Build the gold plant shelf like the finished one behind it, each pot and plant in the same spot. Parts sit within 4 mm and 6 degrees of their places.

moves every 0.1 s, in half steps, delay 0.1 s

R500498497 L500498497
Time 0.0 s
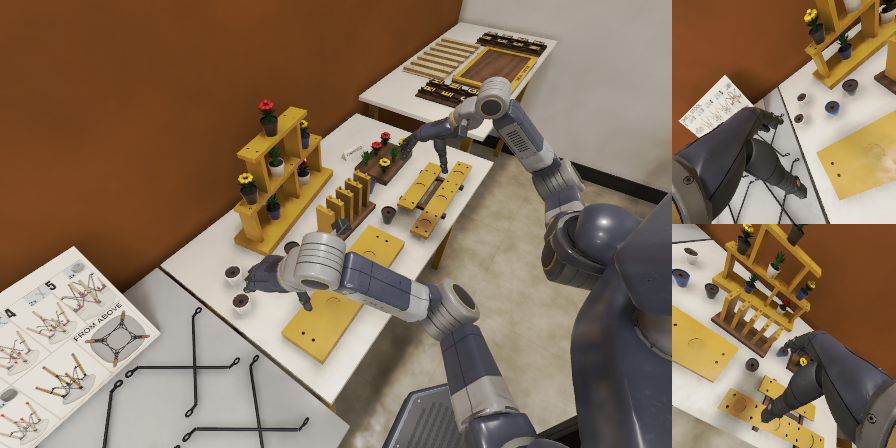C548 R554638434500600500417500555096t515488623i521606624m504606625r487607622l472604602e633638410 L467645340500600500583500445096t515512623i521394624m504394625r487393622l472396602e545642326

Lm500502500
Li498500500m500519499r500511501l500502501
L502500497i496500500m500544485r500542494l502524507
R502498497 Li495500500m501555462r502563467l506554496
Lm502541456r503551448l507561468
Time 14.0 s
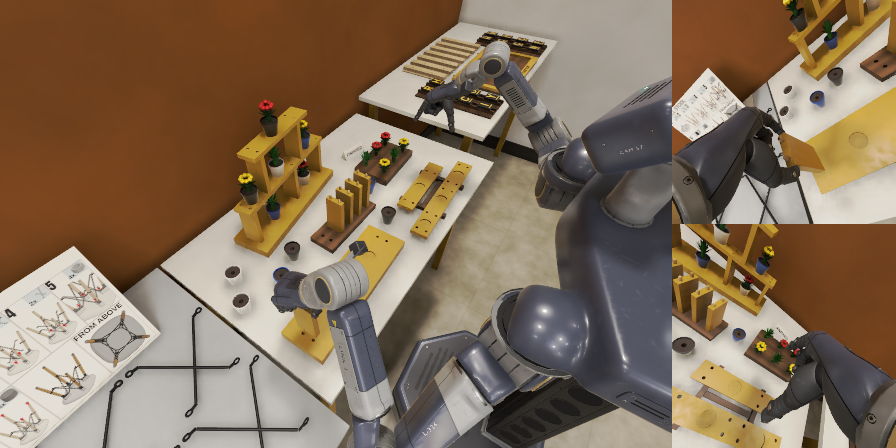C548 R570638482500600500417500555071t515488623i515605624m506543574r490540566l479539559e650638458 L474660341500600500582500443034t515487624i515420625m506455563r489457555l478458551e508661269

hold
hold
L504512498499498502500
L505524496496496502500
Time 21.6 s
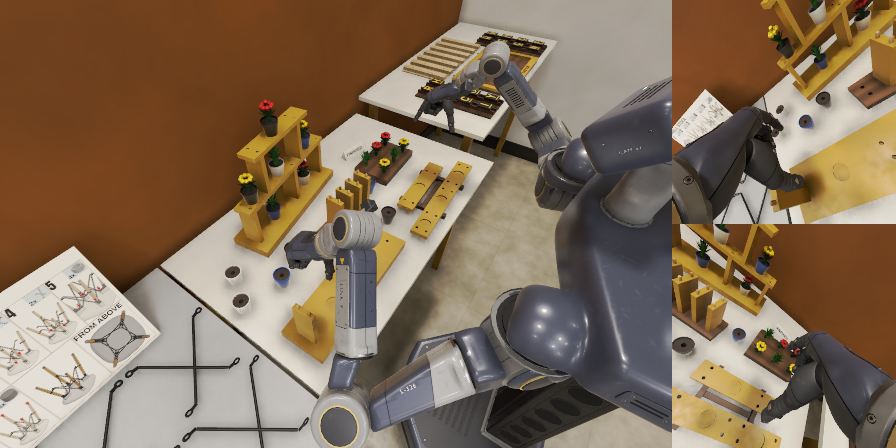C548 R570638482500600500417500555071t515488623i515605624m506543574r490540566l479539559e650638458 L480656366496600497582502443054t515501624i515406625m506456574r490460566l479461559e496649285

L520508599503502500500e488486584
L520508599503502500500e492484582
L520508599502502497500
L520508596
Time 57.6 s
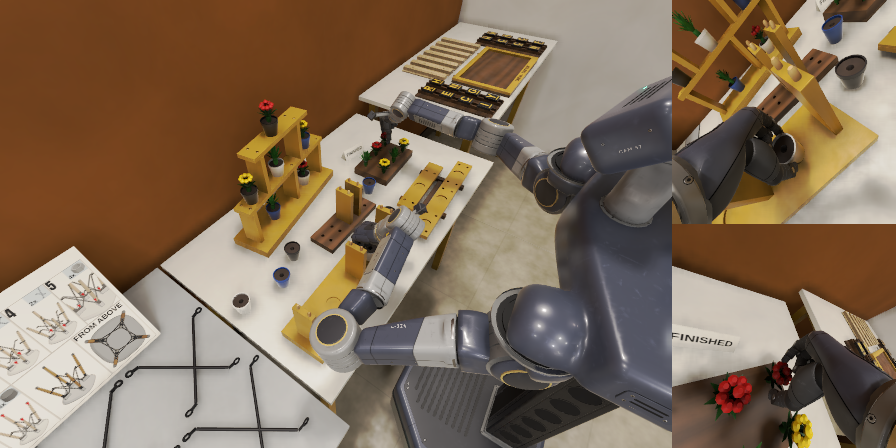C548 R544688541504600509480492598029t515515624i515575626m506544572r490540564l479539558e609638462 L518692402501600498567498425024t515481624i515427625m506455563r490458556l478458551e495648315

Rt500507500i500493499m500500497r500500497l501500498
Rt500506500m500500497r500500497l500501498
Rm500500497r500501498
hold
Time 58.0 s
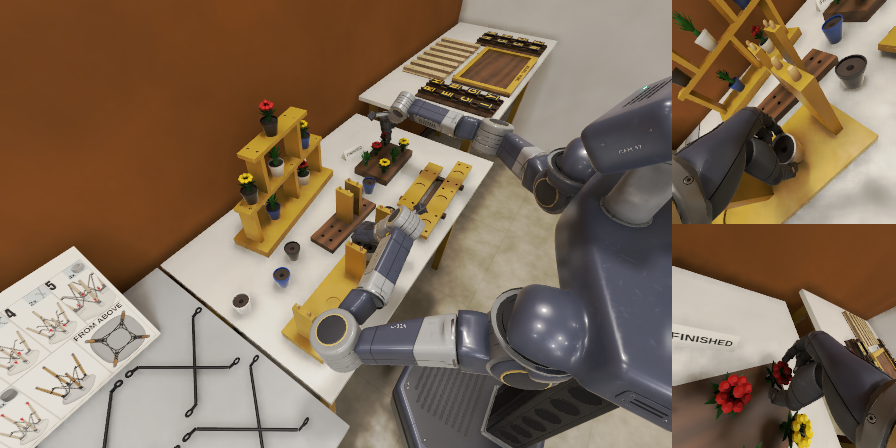C548 R544688541505600509480493598029t515515624i515576625m506544569r490540561l479540555e609638462 L518692402501600498567498425024t515481624i515427625m506455563r490458556l478458551e495648315

Rm500501498r500501498l500501499
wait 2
R503500500498500503500
R504500501495500506500
R507498500494500508500
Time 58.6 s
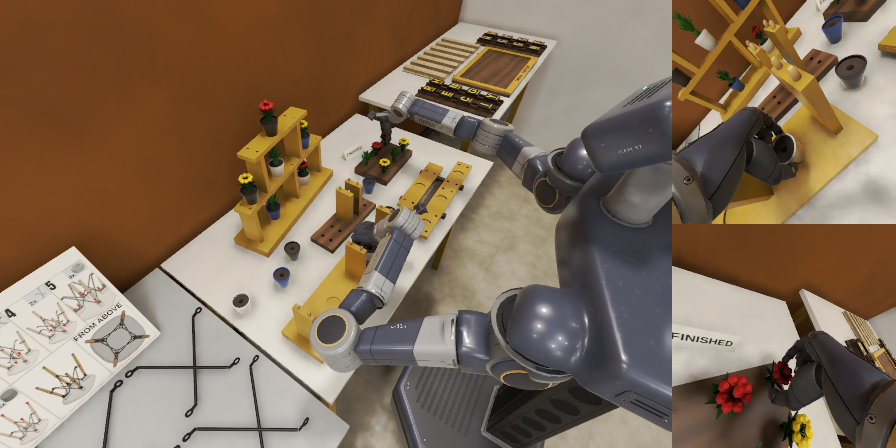C548 R544688541504600508480493598030t515515624i515575625m506545566r490541559l479541554e610638462 L518692402501600498567498425024t515481624i515427625m506455563r490458556l478458551e495648315

R507498500495500506500
R503500500496500505500
hold
hold
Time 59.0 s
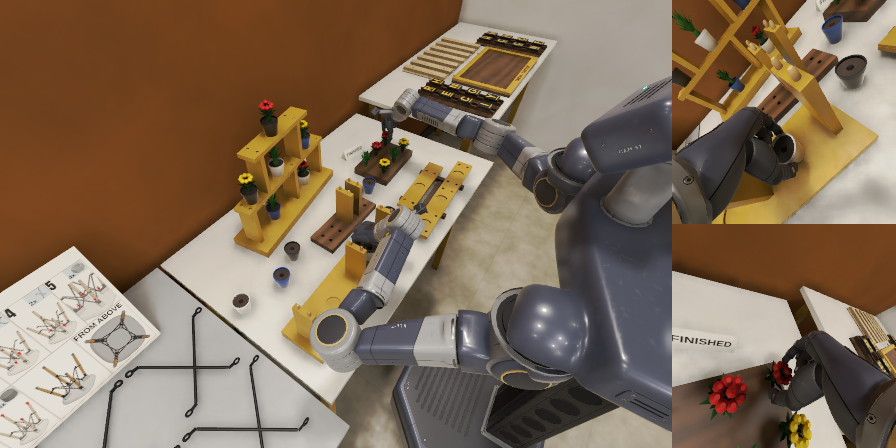C548 R545688542499600504480496598030t515515624i515575625m506545566r490541559l479541554e611639462 L518692402501600498567498425024t515481624i515427625m506455563r490458556l478458551e495648315

R500484497 Lt499491499i501509499r500499500
R500464497 Lt500497500i501503500
R500438497 L500498497t500501500i500499500r500501500
R500422493 Lt501502500i500498500r500501500
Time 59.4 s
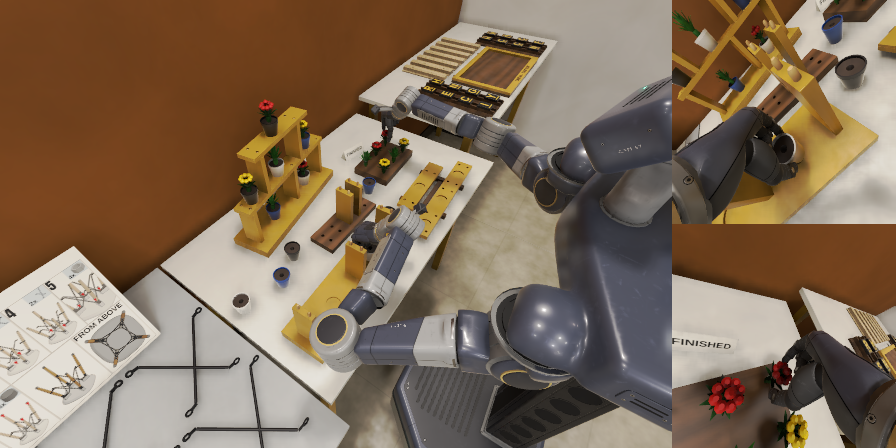C548 R544685542499600504480496598030t515515624i515575625m506545566r490541559l479541554e611638462 L518692403501600498567498425025t514481624i515427625m506455563r490458556l478458551e495648315

R499410482500498500500e508456506 L500496497t500503500i500497500
R496408466498494499500 L501494498t500504500i500496500
R494428452498490499500 L501484498t500511500i500488500m500501505r500501502l500502504
R489454441500488500500 L501470498t501514500i500484500m500502507r500501506l500501503
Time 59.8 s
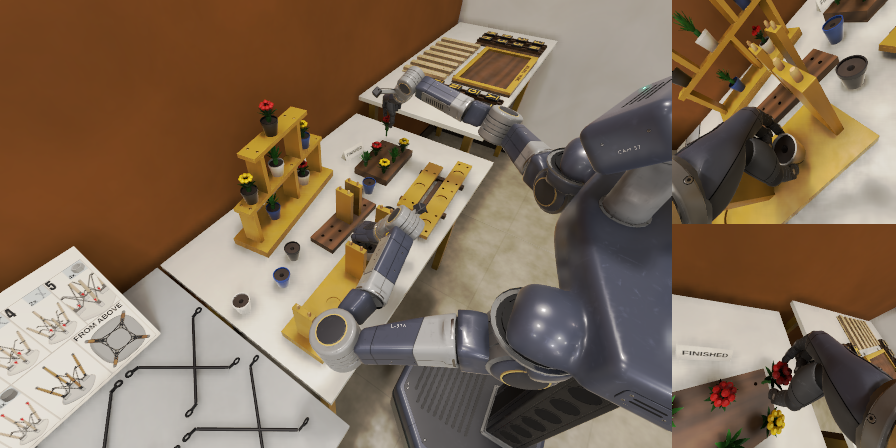C548 R544667539499600503478496597030t515515624i515575625m506545566r490541559l479541554e613629464 L518692402501600498567498425030t514485625i515424626m506455563r490459556l478458551e495648315

R489474436500488500500t499507499i501493499 L501448498m500502507r500501505l501502506
R487482432498486499500 L500426497t500506500m500500506l501501503e491462511
R486484426498484499500 L498408493m500499504r500499504l500500502e488448509
R487482419500484500500 L493398487m500499503r500500504l500500502e489446504
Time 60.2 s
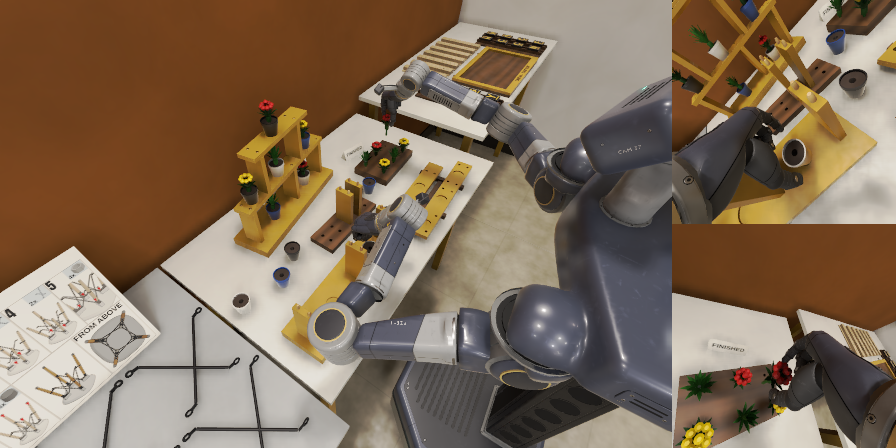C548 R541660525499600503469497595030t514515624i515575625m506545566r490541559l479541554e619629464 L518681403501600498567498425050t515498625i515408626m506458571r490460561l479461556e494643317

R484480412500482500500e517498501 L474406468r500499503e489456479
R482480405498480499500e513494500 L456424449500498500500r500500502e486470449
R481478397498478499500e507496500 L441452432500496500500l501500502e489488426
R479478393498478499500e500498500 L433476423500496500500e494504410
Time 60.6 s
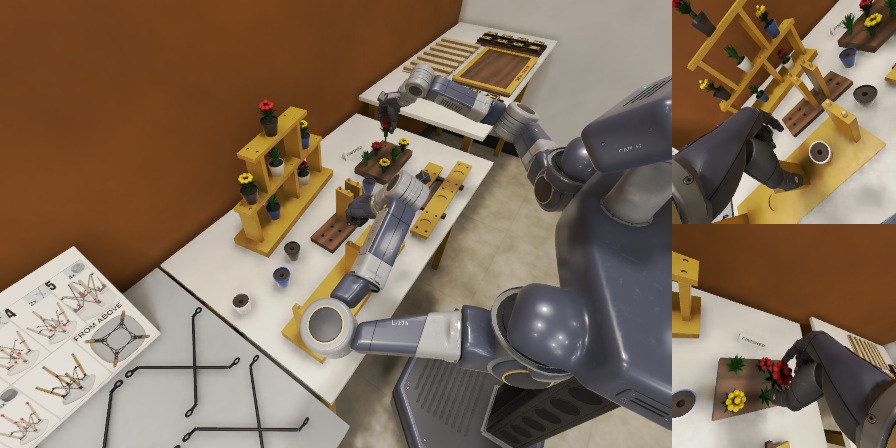C548 R538656510499600503458496591030t514515624i515575625m506545566r490541559l479541554e624629464 L514663398501600498567498426051t515499625i515408626m506457574r490459565l478461558e491633312

R479476393498478499500e493494500 L428488420500496500500e501514403
R480476391498478499500e486492502 L428492420500496500500e511518407
R480476391498476499500e482492501 L428494420500496500500e516518407
R480478391498476499500e475490503 L428494420500496500500e522518409
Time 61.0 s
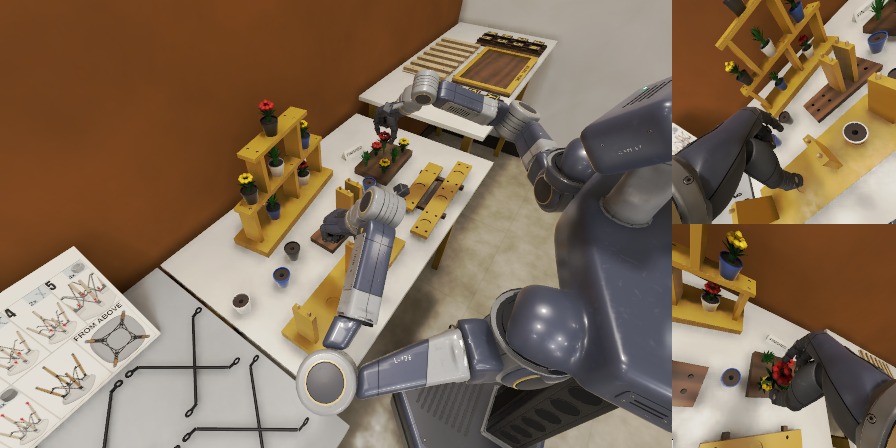C548 R533651484499600503442497581030t514515624i515575625m506545566r490541559l479541554e624628464 L497657380501600499569498428051t515499625i515408626m506457574r490460566l479461560e491635292

R480478391497478500500e468486498 L428494420500496500500e526518419
R480476391497478500500e463484499 L426494418502494501500e531518423
R479476393498478499500e455484496 L426496418e534516430
R479478393498478499500e451482495 L429494418500496500500
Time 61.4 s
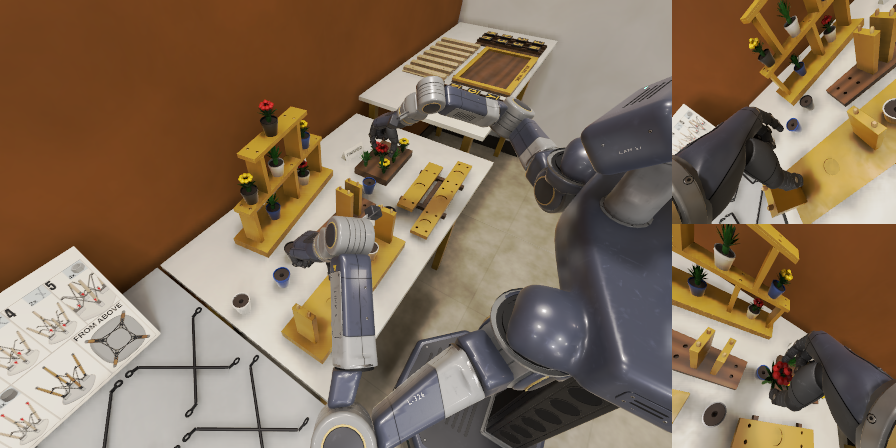C548 R528647460499600502428498570030t514515624i515575625m506545566r490541559l479541554e618625464 L480656362501600499572499430051t515499625i515408626m506457574r490460566l479461560e497639273

R482478393498476499500e446482491 L428494420499496502500
R482478393498476499500e441478488 L428494420499496502500
R480478394498478499500t501506499 L428494420500496500500
R480478394498478499500 L428494420502496501500
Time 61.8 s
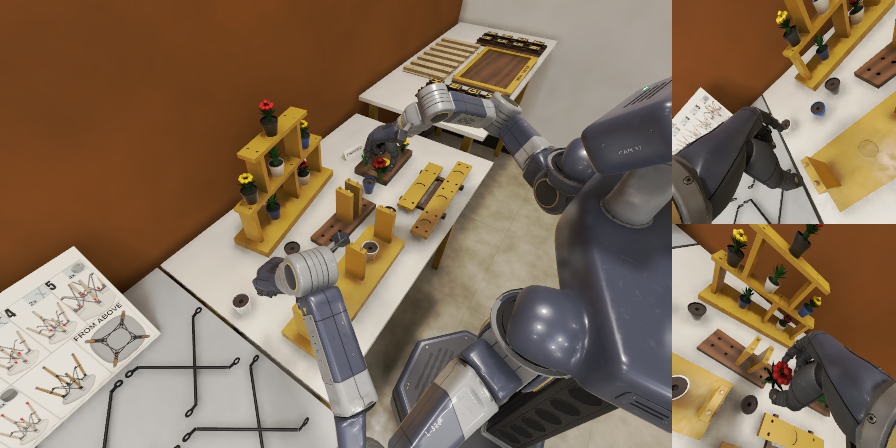C548 R524642436500600501417499556030t514515624i515575625m506545566r490541559l479541554e606620463 L464655344501600499574499432051t515499625i515408626m506457574r490460566l479461560e504641261

R482484393498478499500 L429494418502494501500
R482494395497478500500e435482470 L429494418
R484528409497480500500e450502477 L430492421499496502500e507486485
R489564429500484500500e462526484 L432492425499496502500e503484490
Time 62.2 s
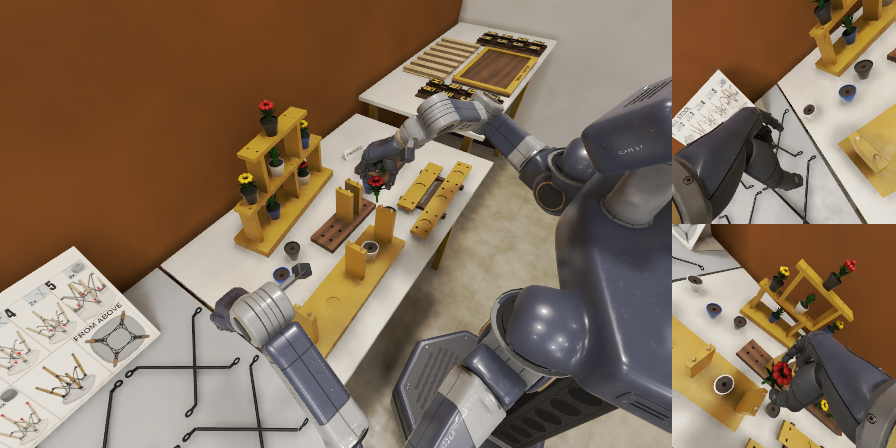C548 R519639413500600500409500542030t515515624i515575625m506545566r490541559l479541554e591616457 L448654326501600500576499435051t515499625i515408626m506457574r490460566l479461560e508643256

R493590460500490500500e482546494 L435492427499496502500e500488497
R499602484e502556504 L441496432500496503500e497490500
R504592498e511554506 L453508446e497494500
R504574501e510546503 L468518463499498502500
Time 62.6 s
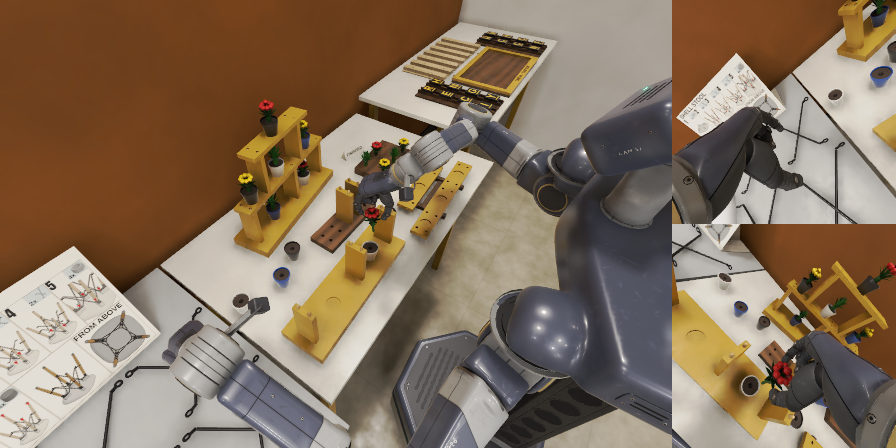C548 R517657402501600500406501534030t515515624i515575625m506545566r490541559l479541554e587624455 L433654310500600500578500437051t515499625i515408626m506457574r490460566l479461560e508639255

R503552502e507530500 L486524482
R503532500e504518501 L498524496
R503516500e505508504 L503514500
hold
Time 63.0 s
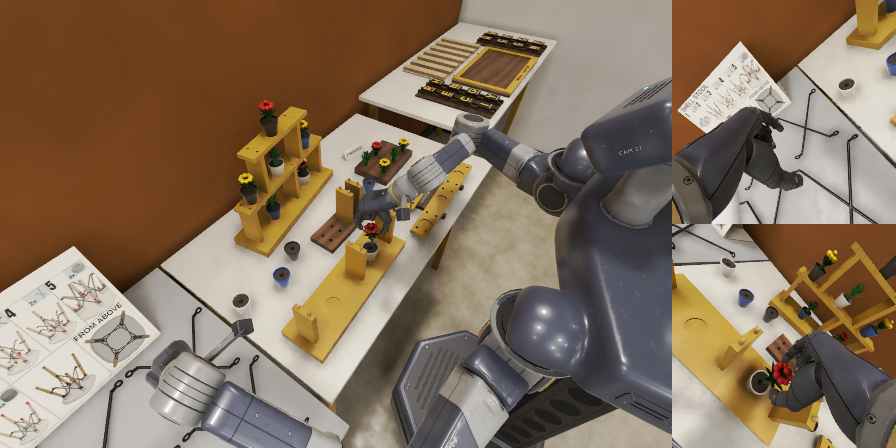C548 R517669402501600500406501534030t515515624i515575625m506545566r490541559l479541554e588631456 L428658305500600500578500437051t515499625i515408626m506457574r490460566l479461560e509641254

L503498502
hold
hold
hold
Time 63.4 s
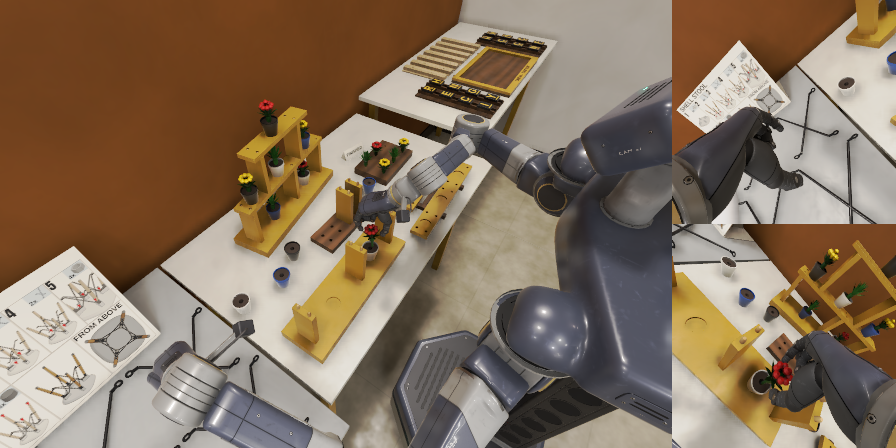C548 R517670402500600500406500534030t515515624i515575625m506545566r490541559l479541554e588631456 L428659305500600500578500438051t515499625i515408626m506457574r490460566l479461560e509641254

R503498502 L504496501
R504500505 L505496504
hold
hold
hold
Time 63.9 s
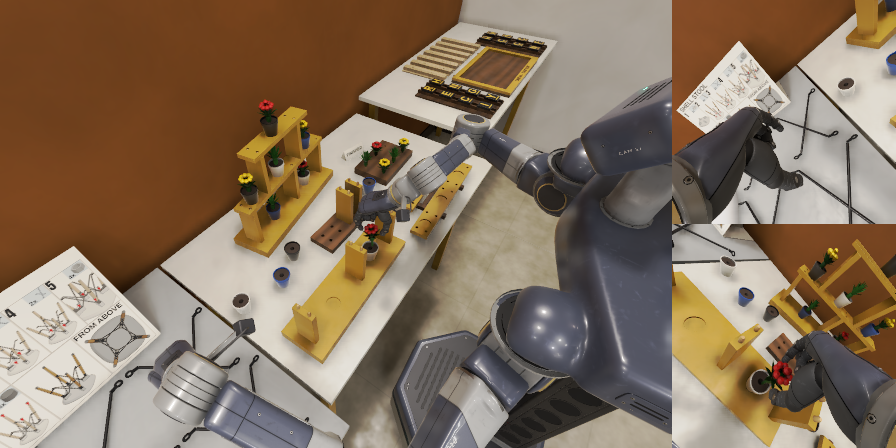C548 R517670403500600500406500534030t515515624i515575625m506545566r490541559l479541554e589631456 L428659305500600500578500438051t515499625i515408626m506457574r490460566l479461560e509641254

L503496500
L503492500
R502500501e503496500 L503484500e499488502
Re504492501 L504478501e499480502
Re506488499 L504472501e499474502
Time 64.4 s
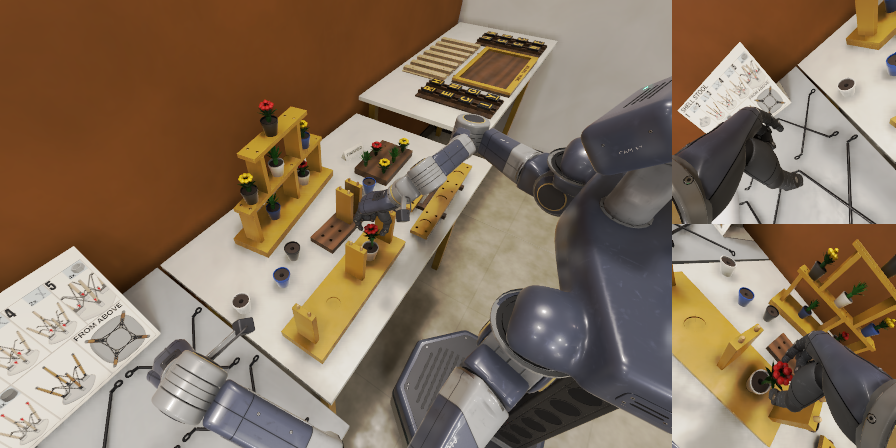C548 R517670403501600500406500534030t515515624i515575625m506545566r490541559l479541554e589631456 L428657305500600500578500438051t515499625i515408626m506457574r490460566l479461560e509640255

R504502501e506486499 L503468500e499468502
Re506484499 L502462501e498462503
R503500500e506482499 L502460501e499462502
Re506482499 L503460500e499462502
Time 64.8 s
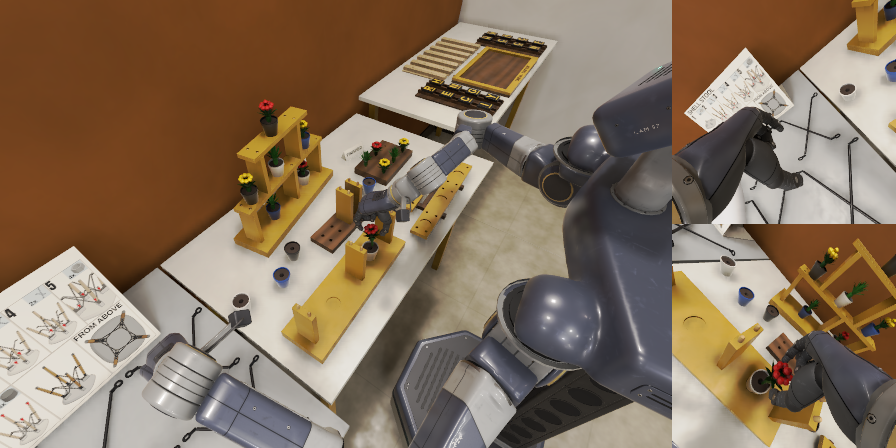C548 R517671403501600500406500534030t515515624i515575625m506545566r490541559l479541554e590628456 L428651305500600500578500438051t515499625i515408626m506457574r490460566l479461560e509633255

Re507482498 L503460500e499462502
Re507482498 L504462501e499462502
Re506484499 L503464502e499466502
Re504486498 L503470500e499472502
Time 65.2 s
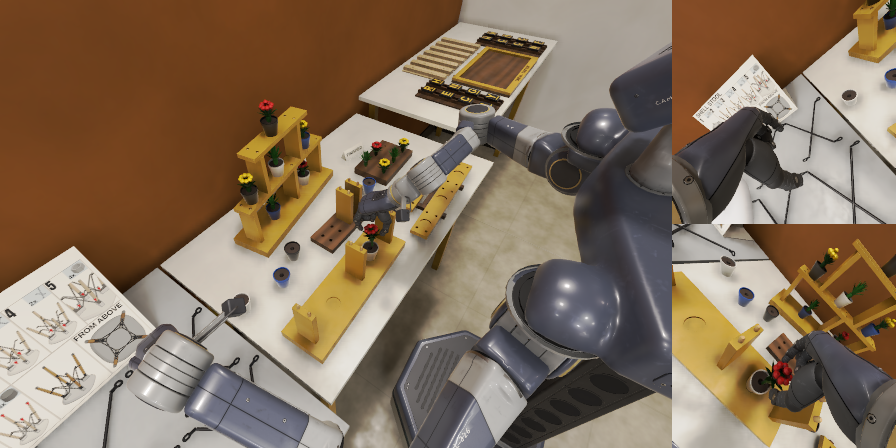C548 R517670403500600500406500534030t515515624i515575625m506545566r490541559l479541554e591623456 L428642305500600500578500438051t515499625i515408626m506457574r490460566l479461560e509625255

R502498501 L503476500e498480503
R502496501 L503484500e499486502
L503490502
hold
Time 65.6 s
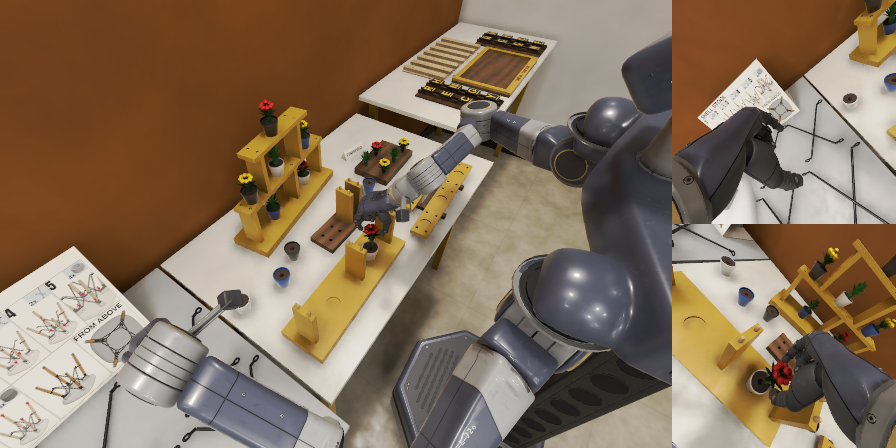C548 R517670403501600500406500534030t515515624i515575625m506545566r490541559l479541554e592621455 L428637305500600500578500438051t515499625i515408626m506457574r490460566l479461560e509620255

hold
hold
R504502501499500504500
R504508501500500507500
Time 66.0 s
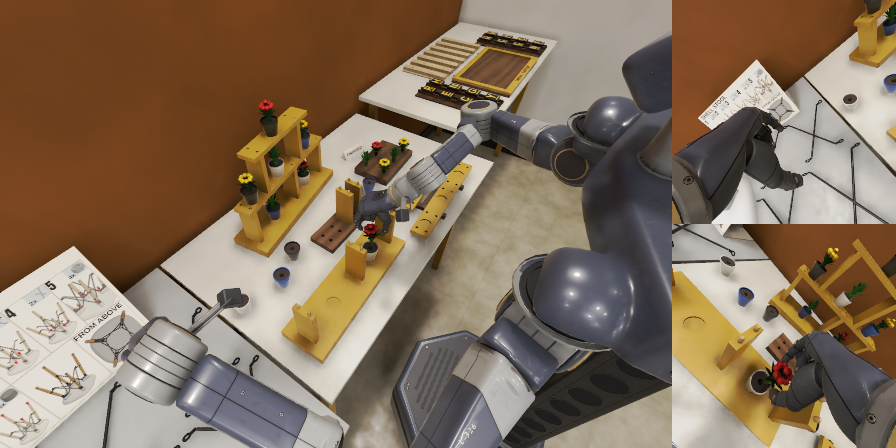C548 R517670403500600500406500534030t515515624i515575625m506545566r490541559l479541554e592621455 L428637305500600500578500438051t515499625i515408626m506457574r490460566l479461560e509620255

R502518501501500508500
R502528501500500507500
R503532500
R502528501
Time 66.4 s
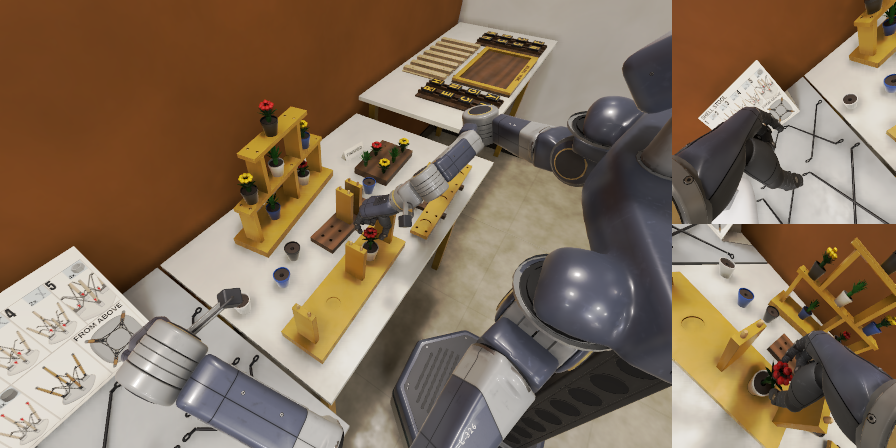C548 R517675403495600500406495534030t515515624i515575625m506545566r490541559l479541554e595625455 L428637305500600500578500438051t515499625i515408626m506457574r490460566l479461560e509619255

R502520501502500501500e500504497 L503498500
R504514501
R503506500
hold
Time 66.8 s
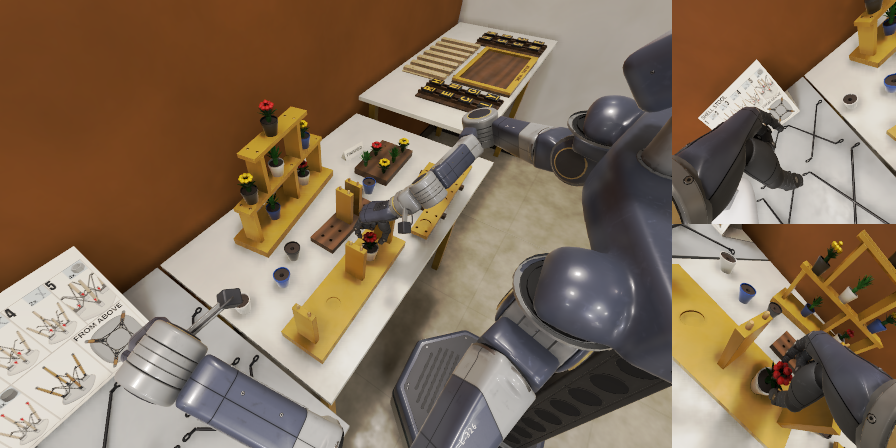C548 R517680403495600501406495534030t515515624i515575625m506545566r490541559l479541554e596627455 L428637305500600500578500438051t515499625i515408626m506457574r490460566l479461560e509619255

hold
hold
Rt500503500i500497500 L509510522500498500500t500498500i500502500
Rt500501500i500499500 L516524545t501491501i501510501m500500498r500500498l500500498
Rt500498500i500501500 L523538565500498500500t500497500i500503500m500499500r500501500l500501500
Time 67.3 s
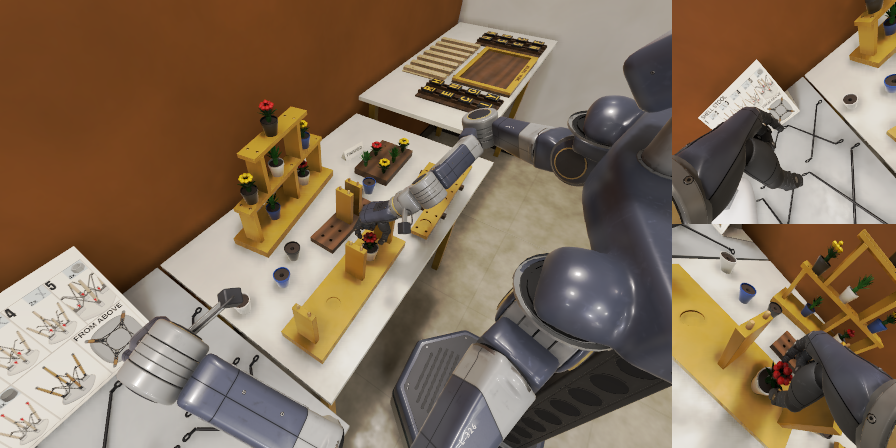C548 R517680403495600500406495534030t515515624i515575625m506545566r490541559l479541554e596627455 L429637305500600500578500438051t515499625i515408626m506457574r490460566l479461560e509620255

R502496501t500497500i500503500 L528548579t500502500i500498500m500500501
R502484501t500496500i500504500 L530552586500498500500r500500501l500500501e493528522
R503468500t500493500i500509500m500500502r500500502l500500501 L530550586500496500500e492524524
R503446500i500509500m500499505r500500503l500500502 L530550586e490524530
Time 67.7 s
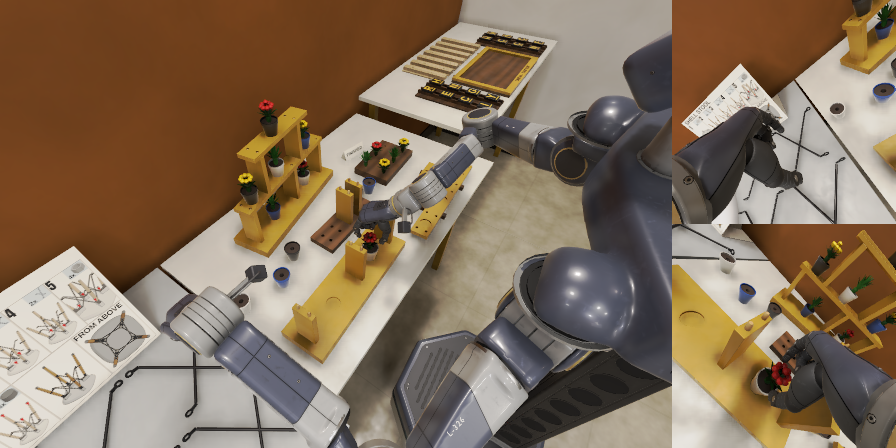C548 R517678403495600500406495534034t514512624i515578625m506545566r490541559l479541554e595626455 L434648323500600500579500439049t515497625i515410626m506456574r490460566l479461559e508627259

R503428502m500499505r500500504l500500503 L530550586502498501500
R505412504t501499500m500499505l500500502e491456508 L531550584502496501500
R504402511500502500500l500500502e491446508 L530552586
R505412536498510499500m500500502r499500502e507450513 L530552586500498500500
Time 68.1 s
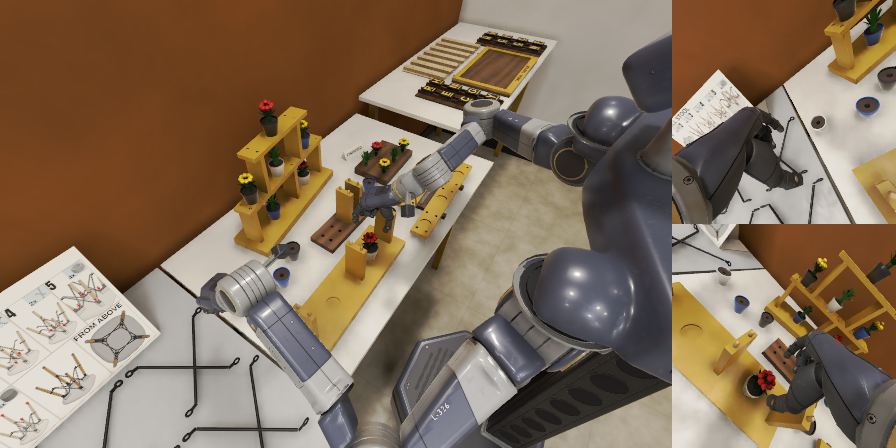C548 R517664404494600500406495535044t515506624i515587625m506543572r490541563l478541557e594619457 L440660342500600500581500441050t515498625i515409626m506457575r490460566l479461560e506632266

R506436565498518499500 L530552586500498500500
R506474588498524499500m500500501r500500502l500499501 L530550586500496500500
R507506599498528499500r500499501 L530550586
R508524602500528500500r500499501e549512512 L528552585500498500500e489514560
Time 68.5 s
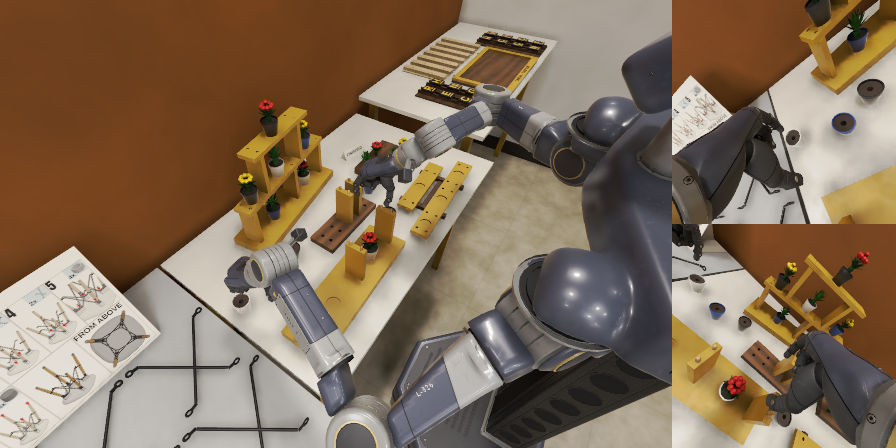C548 R517650413495600500410495543044t515506624i515587625m506543574r490541564l478541558e599612460 L445670358500600500582500443050t515498625i515409626m506457575r490460566l479461560e503638277

R508530602501528498500l501500501e545510510 L528550582500498500500e489510560
R506530600501528498500l501500501e538512506 L525542569500498503500e495510556
R507530599498528499500e533514503 L522534557500498503500e498510549
R507530599498528499500e529516502 L515524539500498500500
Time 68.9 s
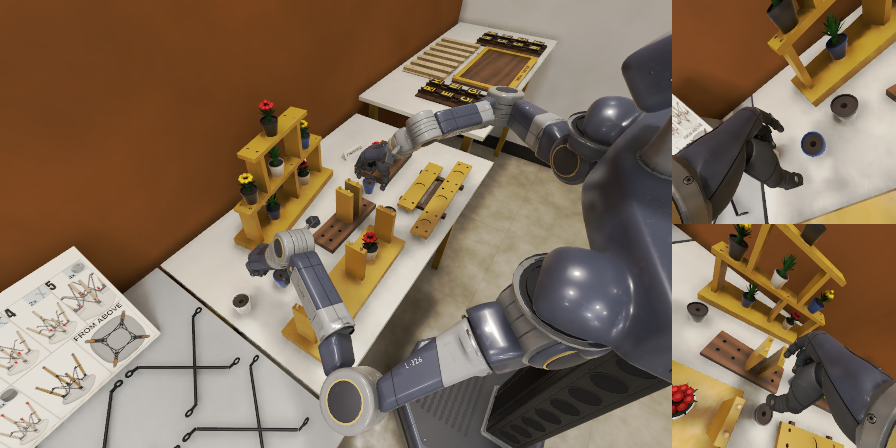C548 R519656439497600501423497564044t515506624i515587625m506543574r490540566l479540559e609615462 L452682379500600500583500444050t515498625i515409626m506457575r490460566l479461560e501641290

R506530600500528500500l500499500e520514500 L509516525
R506530598500528500500e513510500 L504506511
R506530598501528498500e506508499
R507528599501528498500e500510497
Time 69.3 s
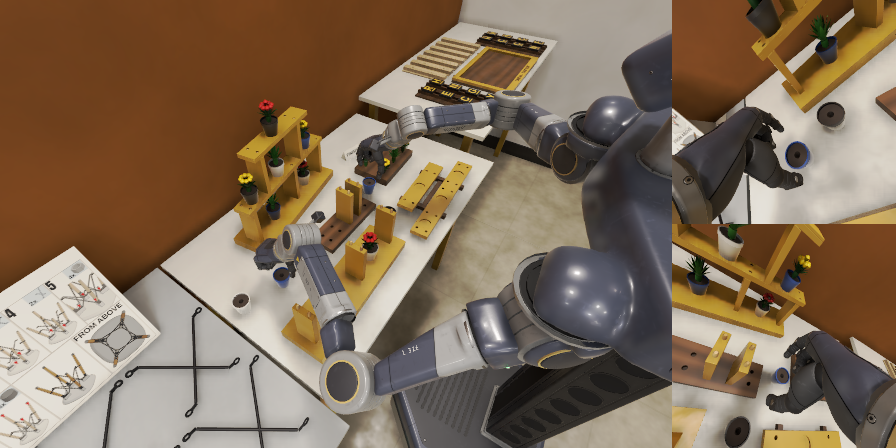C548 R520663461497600500438499578044t515506624i515587625m506543574r490540566l478539559e614618462 L454687385500600500584500445050t515498625i515409626m506457575r490460566l479461560e501641295

R507528596500526500500e492510497
R506528590500526500500e490508497
R505526585501524498500e482506497
R505522579501522498500e478504496
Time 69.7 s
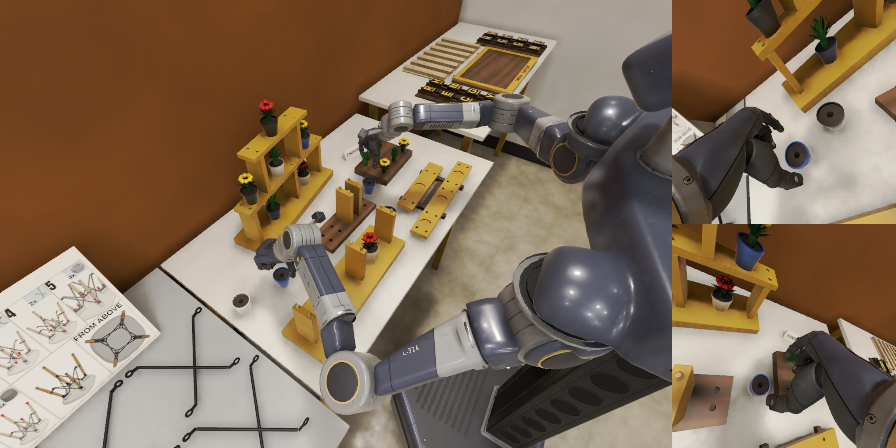C548 R521670482499600500455500589044t515506624i515587625m506543574r490540566l478539559e614619462 L454687385500600500584500445050t515498625i515409626m506457575r490460566l479461560e501642295

R504520574500520500500e476504495
R505520569502520501500e474504495
R505518562502518501500
R504514551500514500500
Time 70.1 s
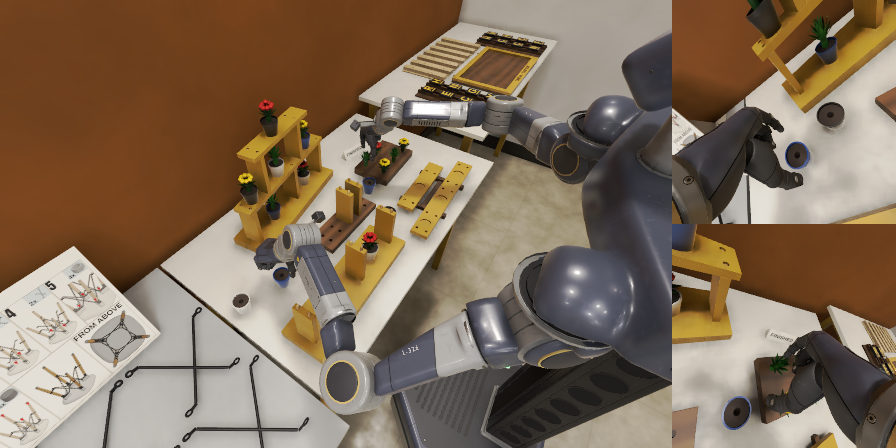C548 R522675500499600499470500595044t515506624i515587625m506543574r490540566l478539559e609620461 L454686385500600500584500445050t515498625i515409626m506457575r490460566l479461560e501641295

R502510540500512500500
R503506525
R503504512503504500500
R502500504
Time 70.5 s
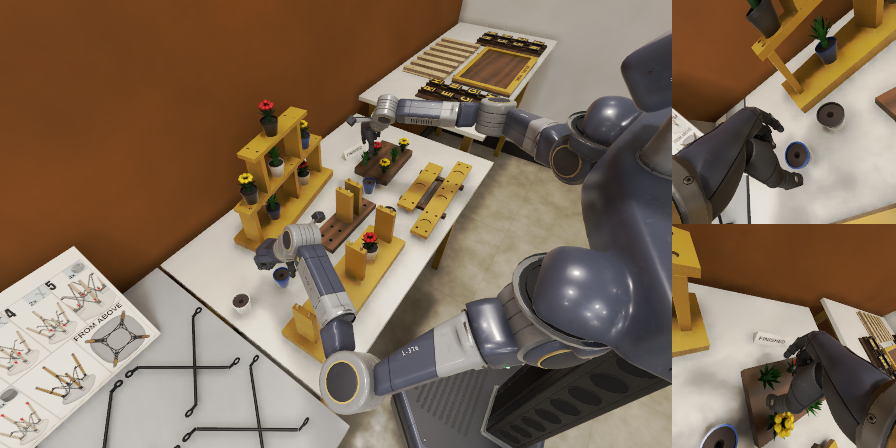C548 R523678509499600499479501598044t515506624i515587625m506543574r490540566l478539559e605621460 L454686385500600500584500445050t515498625i515409626m506457575r490460566l479461560e501642295

R502498501500502500500
R501498498
hold
hold
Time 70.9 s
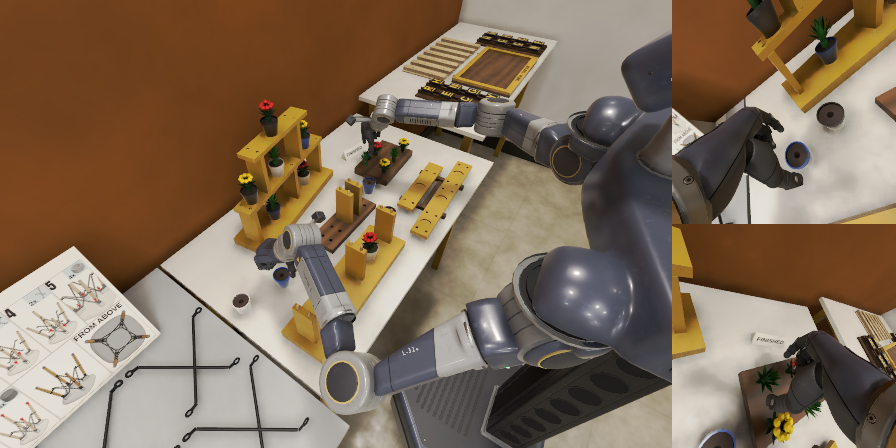C548 R523678510500600499480500598044t515506624i515587625m506543574r490540566l478539559e604621460 L454686385500600500584500445050t515498625i515409626m506457575r490460566l479461560e501642295

hold
hold
R501498496 L500500497
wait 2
L502498497
hold
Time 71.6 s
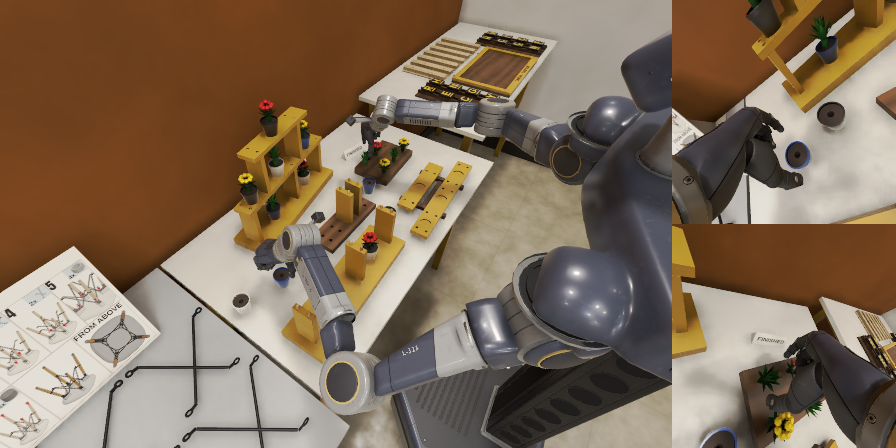C548 R523678510500600500480500598044t515506624i515587625m506543574r490540566l478539559e604621460 L453687385500600500584500445050t515498625i515409626m506457575r490460566l479461560e501642295

L501508498t500498500i500503500
L501526498
L502538497502500501500
L502540497t500498500i500503500
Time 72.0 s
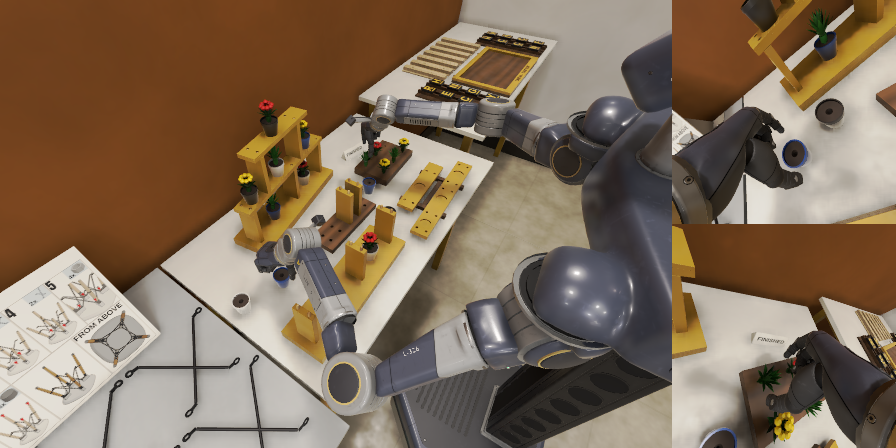C548 R523678510500600500480500598044t515506624i515587625m506543574r490540566l478539559e604621460 L454690385500600500584500445047t515496625i515412626m506457575r490460566l479461560e502643295

L501534498
L501524498t500498500i500503500
L501512498t500498500i500503500
Li500503500
